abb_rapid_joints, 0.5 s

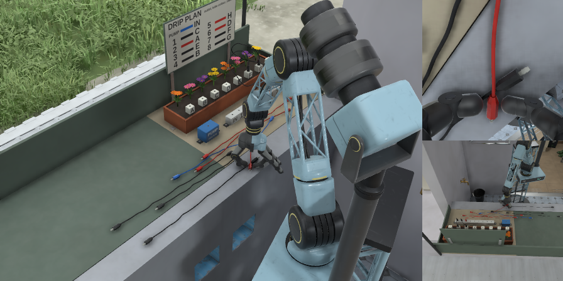R joints 48 29 2 121 3 35 111, 431 -370 917, -3 9 -100, -93 -36 -1, 21, tips 0 -24 157, 30 117 164, 0 21 160, -30 124 157. Torso joints 516. Camera -88 957 2276, 36 -67 -65, -88 -47 0
MoveAbsJ [48.0,29.3,2.0,120.9,2.5,34.9,110.5], vmax, fine, tool0;
g_MoveTo 21.0;
Set_thumb [0.0,-23.7,156.7];
Set_index [30.3,117.1,163.5];
Set_middle [0.0,20.6,160.0];
Set_ring [-30.3,124.3,156.8];
Set_torso [516.5];

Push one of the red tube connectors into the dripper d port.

MoveAbsJ [47.9,29.6,1.9,120.9,2.4,34.7,110.7], vmax, fine, tool0;
g_MoveTo 13.1;
Set_thumb [0.0,-24.1,158.3];
Set_index [30.3,124.3,156.7];
Set_middle [0.0,11.1,159.9];
Set_ring [-30.3,123.9,156.8];
